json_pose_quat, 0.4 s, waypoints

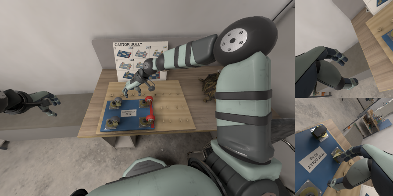R 494 -17 160, 1 0 -100, 15 99 0, 58, tips 13 4 104, 20 74 106, 5 75 105, -8 34 55. L 417 302 251, 0 0 -100, -98 -18 0, 45, tips 12 -10 105, 19 -68 105, 5 -68 106, -8 -34 55. Base. Camera 127 -16 593, 60 -14 -79, -22 -97 0
{"right": {"position": [0.494, -0.017, 0.160], "rotation": [0.007, 0.073, 0.997, 0.000], "gripper": 0.058, "thumb": [0.013, 0.004, 0.104], "index": [0.020, 0.074, 0.106], "middle": [0.005, 0.075, 0.105], "ring": [-0.008, 0.034, 0.055]}, "left": {"position": [0.417, 0.302, 0.251], "rotation": [0.001, 0.767, -0.642, 0.001], "gripper": 0.045, "thumb": [0.012, -0.010, 0.105], "index": [0.019, -0.068, 0.105], "middle": [0.005, -0.068, 0.106], "ring": [-0.008, -0.034, 0.055]}, "base": [0.000, 0.000, 0.000]}

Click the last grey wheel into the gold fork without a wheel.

{"right": {"position": [0.456, -0.101, 0.193], "rotation": [0.002, 0.074, 0.997, 0.000], "thumb": [0.013, 0.004, 0.105]}, "left": {"thumb": [0.012, -0.010, 0.104], "index": [0.020, -0.068, 0.105]}}
